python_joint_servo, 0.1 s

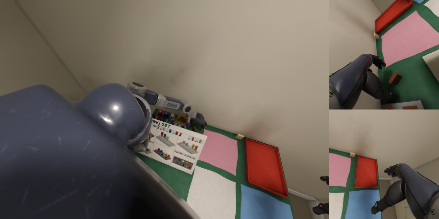R joints 59 57 -62 119 44 -98 34, 461 -239 376, 0 0 -100, 100 0 0, 96, tips 15 -12 123, 21 106 124, 4 106 125, -13 107 122, -28 104 102. L joints 59 62 -115 73 89 -25 -39, 513 232 82, 6 5 -100, -68 74 0, 70, tips 15 -4 124, 24 -90 126, 6 -90 125, -10 -40 66, -22 -39 59. Torso joints 727. Base. Head 52 52. Camera 80 59 801, 38 48 -79, 79 -62 0
right.servo_j([1.036, 0.998, -1.084, 2.080, 0.770, -1.714, 0.597])
right.gripper.move(0.096)
right.move_thumb(0.015, -0.012, 0.123)
right.move_index(0.021, 0.106, 0.124)
right.move_middle(0.004, 0.106, 0.125)
right.move_ring(-0.013, 0.107, 0.122)
right.move_little(-0.028, 0.104, 0.102)
left.servo_j([1.024, 1.082, -2.010, 1.266, 1.550, -0.439, -0.687])
left.gripper.move(0.070)
left.move_thumb(0.015, -0.004, 0.124)
left.move_index(0.024, -0.090, 0.126)
left.move_middle(0.006, -0.090, 0.125)
left.move_ring(-0.010, -0.040, 0.066)
left.move_little(-0.022, -0.039, 0.059)
torso.move(0.727)
base.move(0.000, 0.000, 0.000)
head.move(0.906, 0.909)

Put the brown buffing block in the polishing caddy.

left.servo_j([1.021, 1.091, -2.050, 1.288, 1.409, -0.384, -0.423])
left.gripper.move(0.064)
left.move_thumb(0.015, -0.010, 0.124)
left.move_index(0.024, -0.085, 0.126)
left.move_middle(0.006, -0.083, 0.125)
left.move_ring(-0.011, -0.040, 0.066)
left.move_little(-0.021, -0.039, 0.059)
